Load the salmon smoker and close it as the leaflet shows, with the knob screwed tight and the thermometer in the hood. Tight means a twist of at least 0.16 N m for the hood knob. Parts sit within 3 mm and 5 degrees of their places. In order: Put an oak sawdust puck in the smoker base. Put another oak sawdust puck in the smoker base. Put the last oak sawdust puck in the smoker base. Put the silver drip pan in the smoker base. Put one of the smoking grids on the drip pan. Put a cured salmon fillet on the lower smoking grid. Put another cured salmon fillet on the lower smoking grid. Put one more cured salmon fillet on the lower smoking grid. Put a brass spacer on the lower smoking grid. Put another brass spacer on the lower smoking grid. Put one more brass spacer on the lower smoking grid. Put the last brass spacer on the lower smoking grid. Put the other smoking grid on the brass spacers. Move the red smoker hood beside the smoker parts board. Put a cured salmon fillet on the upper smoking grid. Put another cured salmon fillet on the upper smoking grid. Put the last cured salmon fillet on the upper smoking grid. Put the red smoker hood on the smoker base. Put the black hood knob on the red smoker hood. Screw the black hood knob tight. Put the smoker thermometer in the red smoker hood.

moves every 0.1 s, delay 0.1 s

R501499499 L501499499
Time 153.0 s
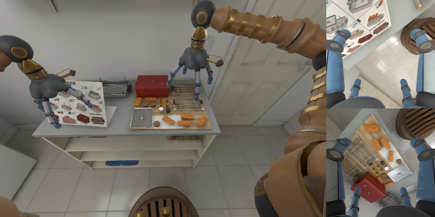C548 R537595381500600500401500488195t500390679i609500679m500609679r391500679e631539336 L382613355500600500599500512195t500610679i610500679m500390679r390500679e333554263

R501498499 L501497499
R501494499e499496502 L501494499e501495503
R501489499e499490502 L501489499e501490503
R501484498e499485502 L501483498e501485503
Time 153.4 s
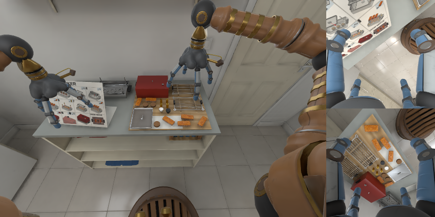C549 R537595381500600500401500488195t500390679i609500679m500609679r391500679e631540336 L382613355500600500599500512195t500610679i610500679m500390679r390500679e333555263

R501480498e499482502 L501479498e501481503
R501475499e498478501 L501475499e501478503
R501475499e498480501 L501475499e501479504
R501478499e498482502 L501477499e501481504
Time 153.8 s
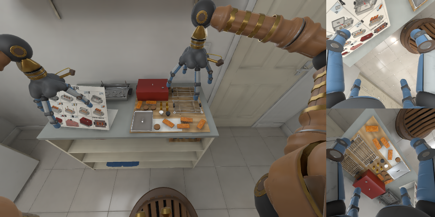C548 R537594381500600500401500488195t500390679i609500679m500609679r391500679e631539336 L382611355500600500599500512195t500610679i610500679m500390679r390500679e333555263

R501478499e498481502 L501478499e501480504
R501480499e499482502 L501480499e501481504
R501480499e499482502 L501480499e501481503
R501479499e498481502 L501479499e501481503
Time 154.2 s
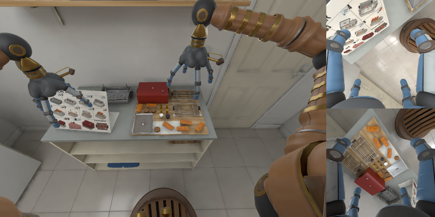C548 R537593381500600500401500488195t500390679i609500679m500609679r391500679e631538336 L382611355500600500599500512195t500610679i610500679m500390679r390500679e334554263

R501480498e499482502 L501479499e501481503
R501480498e499481502 L501479499e501481504
R502479499e499480502 L501479499e501480504
R502477499e498479502 L501477499e501479503
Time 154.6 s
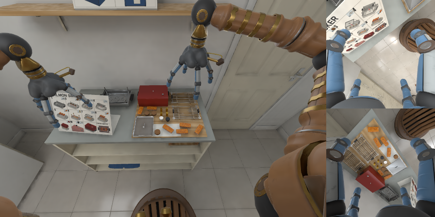C548 R537594381500600500401500488195t500390679i609500679m500609679r391500679e631538336 L382611355500600500599500512195t500610679i610500679m500390679r390500679e334554263

R501478499e498480502 L501477498e501479503
R501479499e498481502 L501478498e501480503
R501481498e498482502 L501480499e501481504
R501480498e498482502 L501480499e501482504
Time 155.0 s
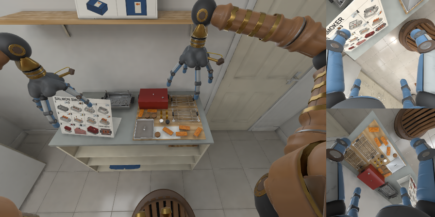C548 R537593381500600500401500488195t500390679i609500679m500609679r391500679e631538336 L382611355500600500599500512195t500610679i610500679m500390679r390500679e334553263

R501480499e498482502 L501480499e501482504
R501481499e498482502 L501480499e501482504
R501482499e498483502 L501481499e501482504
R501483499e499484502 L501483499e501483504
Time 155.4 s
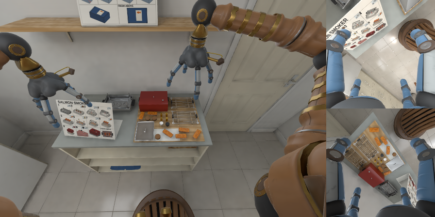C548 R537593381500600500401500488195t500390679i609500679m500609679r391500679e631539336 L382611355500600500599500512195t500610679i610500679m500390679r390500679e334555263

R501486499e499485502 L501486498e500485503
R501491498e499490502 L502490498e500490503
hold
hold
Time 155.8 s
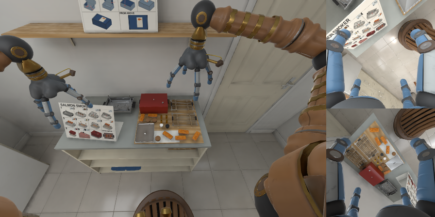C548 R537595381500600500401500488195t500390679i609500679m500609679r391500679e631539336 L382613354500600500599500512195t500610679i610500679m500390679r390500679e333554263

hold
hold
hold
Lt500512494i498500500m500488494r502500500
Lt500521488i483500505m500486493r517500505
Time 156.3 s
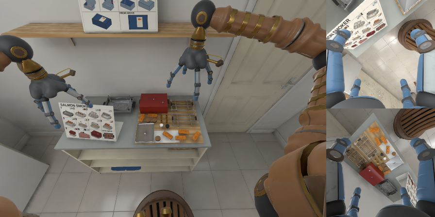C548 R537595381500600500401500488195t500390679i609500679m500609679r391500679e631538336 L382612354500600500599500512195t500610679i610500679m500390679r390500679e333554262

L501499499t500523486i483500505m500485493r517500505
Lt500521485i483500504m500486492r517500504
Lt500514489i483500503m500488492r517500503
R502499499 Lt500507493i483500502m500490493r517500502
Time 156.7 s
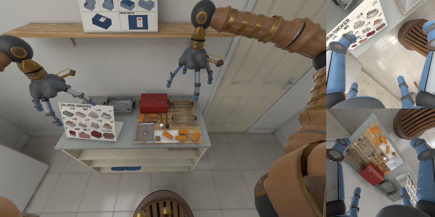C548 R537595381500600500401500488195t500390679i609500679m500609679r391500679e631538336 L382612354500600500599500512195t500637662i592500684m500372670r408500684e333554263

Lt500502498i483500502m500490493r517500502
Li483500501m500492494r517500501
Li483500500m500495496r517500500
Li483500499r517500499
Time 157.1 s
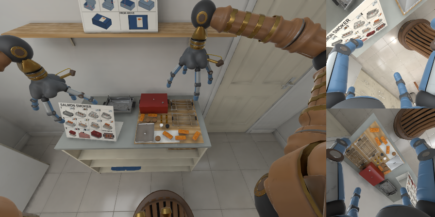C548 R538595381500600500401500488195t500390679i609500679m500609679r391500679e631538336 L382612354500600500599500512195t500641658i574500686m500362663r426500686e333554262

Li483500499r517500499
Li483500498r517500498
Li484500497r516500497
Li488500497r512500497
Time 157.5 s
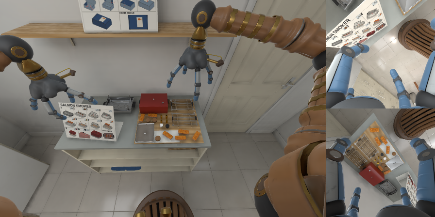C548 R538595381500600500401500488195t500390679i609500679m500609679r391500679e631538336 L382612354500600500599500512195t500641658i554500685m500360661r447500685e333554263

L501498498i491500497r509500497
L502498497i494500497r506500497
L502498498i495500497r505500497
hold
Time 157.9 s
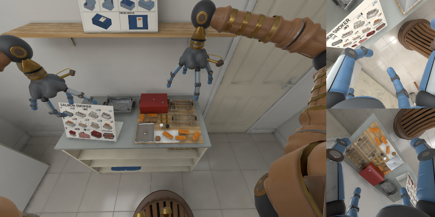C548 R538595381500600500401500488195t500390679i609500679m500609679r391500679e631538336 L382612354500600500599500512195t500641658i540500681m500360661r460500681e333554262

hold
R510499492 L512504498500501500500
R521499484 L525510498500503500500
R533499477 L537514498500505500500
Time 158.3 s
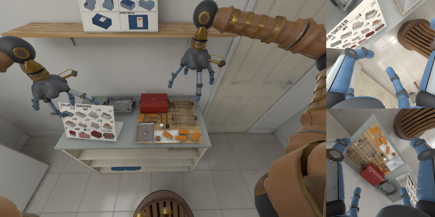C548 R540595379500600500401500488195t500390679i609500679m500609679r391500679e633539335 L386614354500600500599500511195t500641658i537500679m500360661r463500679e334555263

R541500472e533504469 L545517497500506500500e507507526
R544500469e534504464 L549520497501506500500e509507529
R544500468e533507461 L550521497501506500500e509510533
R543500469e532509459 L549521498500507500500e512512536
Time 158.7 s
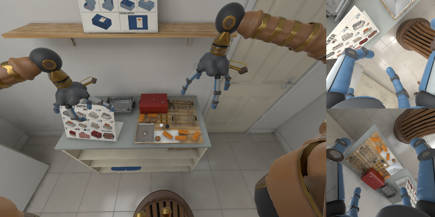C548 R557595367500600501401500488195t500390679i609500679m500609679r391500679e647541321 L405623353500600500600500502195t500641658i537500679m500360661r463500679e336558273

R543499470e529510458 L548521498500507500500e514512537
R543499469e526498450 L547522498500506499500e515512537
R543500468e523487443 L547521497500506499500e517513537
R542499468e521496445 L547520496500507499500e521514537
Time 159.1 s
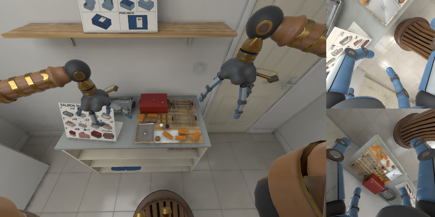C548 R577595354500600501401500487195t500390679i609500679m500609679r391500679e661543299 L426633353499600500600501493195t500641658i537500679m500360661r463500679e342562288

R542498468e520511448 L548521496501507499500e524514538
R543499469e516515449 L548521498501506499500e527514538
R542500470e513514448 L548521498500506499500e530515537
R540500471e509514450 L547521498500506500500e532515535
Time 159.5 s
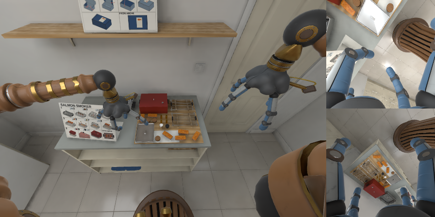C548 R596595340500600501401500487195t500390679i609500679m500609679r391500679e669545273 L448642353500600500598500483195t500641658i537500679m500360661r463500679e352568306

R537499472e506515454 L546521498501506500500e534515534
R528499478e503512465 L545521497501506499500e535515530
R519499484 L542519497501506499500e533513528
R508499492 L531515498500505499500
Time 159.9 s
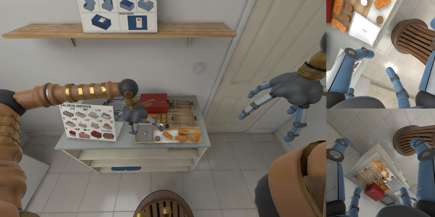C548 R610595330499600500401499487195t500390679i609500679m500609679r391500679e672552251 L468652352499600500596501473195t500641658i537500679m500360661r463500679e367574322

R501499498 L521510498500503499500
L509504499
L501500499501501499500
hold
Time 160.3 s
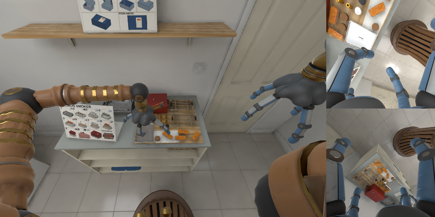C548 R612595329500600500401500488195t500390679i609500679m500609679r391500679e672552248 L477656352499600500595501469195t500641658i537500679m500360661r463500679e375578328

hold
hold
L500500499
R499499498 L499501499
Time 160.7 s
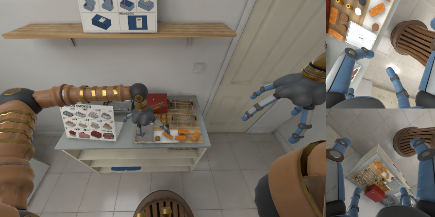C548 R612595329500600500401500488195t500390679i609500679m500609679r391500679e672553248 L477656352500600500595500469195t500641658i537500679m500360661r463500679e375578328

L498501499
R498498498
hold
hold
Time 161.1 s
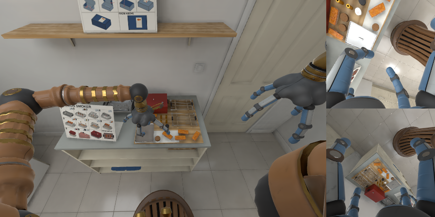C548 R612595329500600500401500488195t500390679i609500679m500609679r391500679e672552248 L476656352500600500595500469195t500641658i537500679m500360661r463500679e375578328

hold
Le501506500
Le501518498
Le502529496
Le503532495
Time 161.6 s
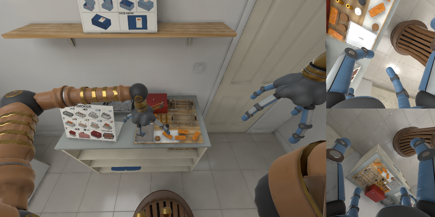C548 R612595329500600500401500488195t500390679i609500679m500609679r391500679e672552248 L476656352500600500595500469195t500641658i537500679m500360661r463500679e375582327

Le504531495
Le506531495
Le507530495
Le508529495
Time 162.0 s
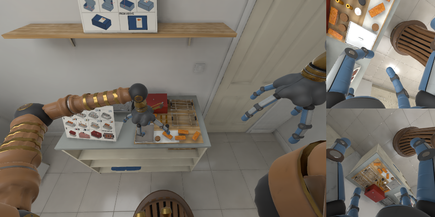C548 R612595329500600500401500488195t500390679i609500679m500609679r391500679e672553248 L477656352500600500595500469195t500641658i537500679m500360661r463500679e376596324

Le509529495
Le510529494
Le511528494
Le511523495
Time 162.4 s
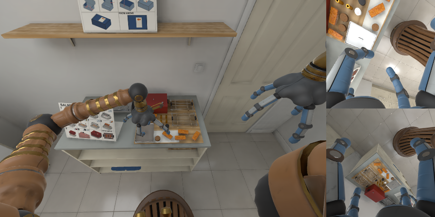C548 R612595329500600500401500488195t500390679i609500679m500609679r391500679e672552248 L476656352500600500595500469195t500641658i537500679m500360661r463500679e379609321

hold
hold
hold
B501500499
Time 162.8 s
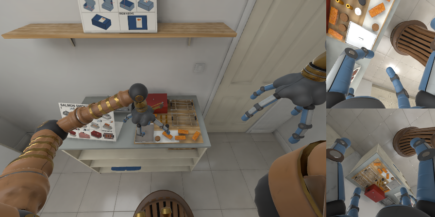C548 R612595329500600500401500488195t500390679i609500679m500609679r391500679e672552248 L477656352500600500595500469195t500641658i537500679m500360661r463500679e382615320

B505501492
B514502479
B524504464
B532505452
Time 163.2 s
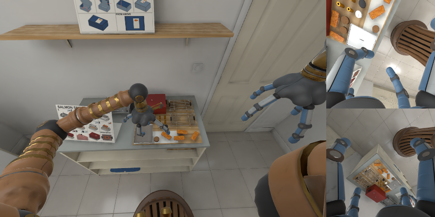C548 R612595329500600500401500488195t500390679i609500679m500609679r391500679e672552249 L476656353500600501595500469195t500641658i537500679m500360661r463500679e383615326

B539505442
B544505436
B545506433
B544506433
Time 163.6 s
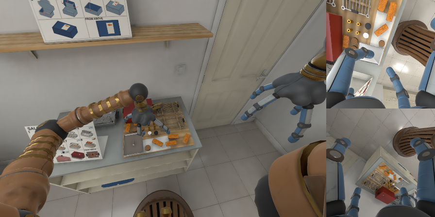C548 R612595329500600500401500488195t500390679i609500679m500609679r391500679e672552249 L477656353500600500595500469195t500641658i537500679m500360661r463500679e382615320

R499499495501500500500 B541505437
B536504445
B528504456
B520503470
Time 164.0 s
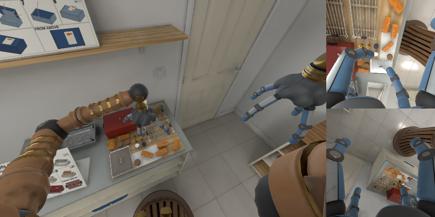C549 R612595328500600500401500488195t500390679i609500679m500609679r391500679e672553247 L477656351500600500595500469195t500641658i537500679m500360661r463500679e382615319

B510502485
hold
hold
R499498497
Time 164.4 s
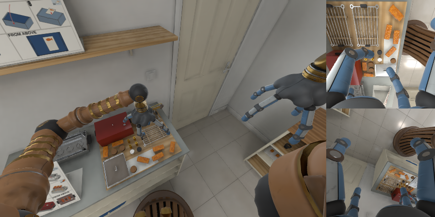C549 R612595328500600500401500488195t500390679i609500679m500609679r391500679e672553247 L476656351500600500595500469195t500641658i537500679m500360661r463500679e381615319

hold
hold
hold
hold
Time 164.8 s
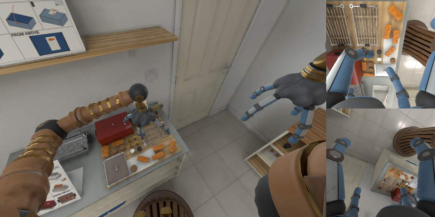C548 R612595329500600500401500488195t500390679i609500679m500609679r391500679e672553249 L477656352500600500595500469195t500641658i537500679m500360661r463500679e382615320

hold
hold
L498500497
L495507493500498500500e493495498
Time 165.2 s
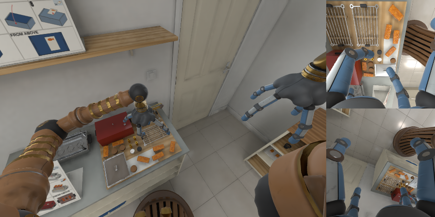C548 R612595328500600500401500488195t500390679i609500679m500609679r391500679e672553248 L477656352500600500595500469195t500641658i537500679m500360661r463500679e382615320

L491514486500496500500e484488495
L486522479500494500500e476484490
L483528473500493499500e476496481
L481531469500492499500e478513472
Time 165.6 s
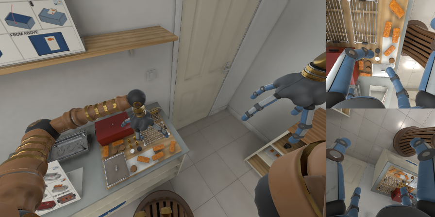C548 R612595329500600500401500488195t500390679i609500679m500609679r391500679e672553248 L473663346499600500597501475195t500641658i537500679m500360661r463500679e375611317

L481532468500492500500e480520469
L481532469500492500500e482520467
L481532469499492500500e484523463
L481532469499492500500e486527458
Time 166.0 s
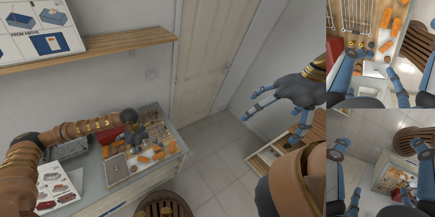C548 R612595329500600500401500488195t500390679i609500679m500609679r391500679e672553248 L465677333500600501599500487195t500641658i537500679m500360661r463500679e366618304

L481532469500492500500
L480532469500492500500
L481533470500492500500
L484534474500493500500e492516459
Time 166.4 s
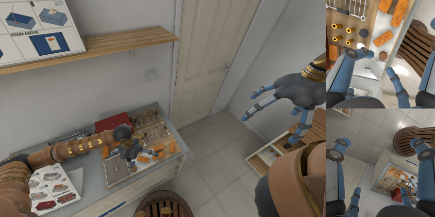C548 R612595329500600500401500488195t500390679i609500679m500609679r391500679e672553248 L457692320500600500600500500195t500641658i537500679m500360661r463500679e359628284

L488533480500495500500e499522459
L493528488e505522467
L496520495500499501500e506514482
L498510498
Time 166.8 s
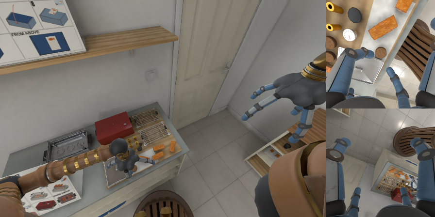C548 R612595329500600500401500488195t500390679i609500679m500609679r391500679e672553249 L452706312500600500600500507195t500641658i537500679m500360661r463500679e357636267

L499503499500500500500
hold
hold
hold
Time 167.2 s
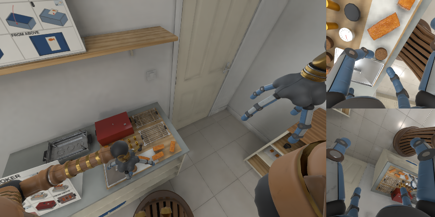C548 R612595329500600500401500488195t500390679i609500679m500609679r391500679e672553249 L451710311500600500600500508195t500641658i537500679m500360661r463500679e358638265

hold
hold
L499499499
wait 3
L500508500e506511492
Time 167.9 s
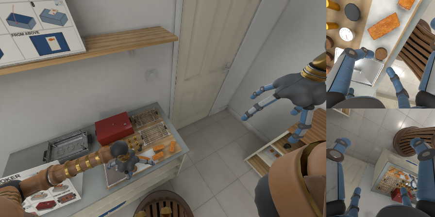C548 R612595329500600500401500488195t500390679i609500679m500609679r391500679e672553249 L451709311500600500600500508195t500641658i537500679m500360661r463500679e358637265

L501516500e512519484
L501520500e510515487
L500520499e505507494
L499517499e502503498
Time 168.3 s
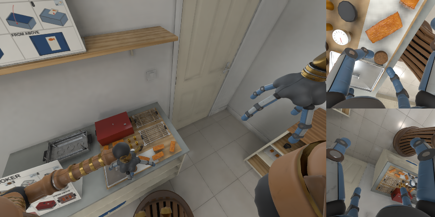C548 R612595329500600500401500488195t500390679i609500679m500609679r391500679e672553249 L452716312500600500600500508195t500641658i537500679m500360661r463500679e361643260

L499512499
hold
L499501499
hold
